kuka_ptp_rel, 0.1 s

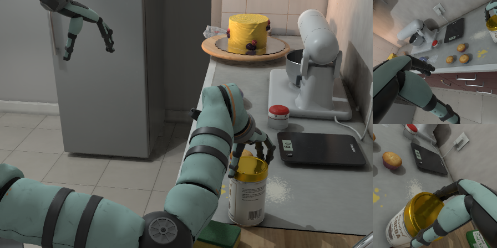R joints 59 61 -27 95 84 -93 64, 612 -295 129, 4 7 -100, 100 -1 4, 80, tips 12 -10 103, 19 83 106, 3 82 106. L joints 139 48 -79 106 133 -108 124, 408 -10 342, 0 0 -100, -100 0 0, 81, tips 13 10 103, 18 -89 104, 3 -90 105. Torso joints 226. Camera -6 -886 636, 55 71 -44, 79 -61 0

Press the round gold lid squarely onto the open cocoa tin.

R: PTP_REL {A1 0.02, A2 -0.04, A3 -0.01, A4 -0.09, A5 0.00, A6 0.01, A7 -0.06}
R: GRIP(65.0)
L: PTP_REL {A1 -0.07, A2 -0.04, A3 -0.01, A4 -0.05, A5 -0.06, A6 0.02, A7 -0.04}
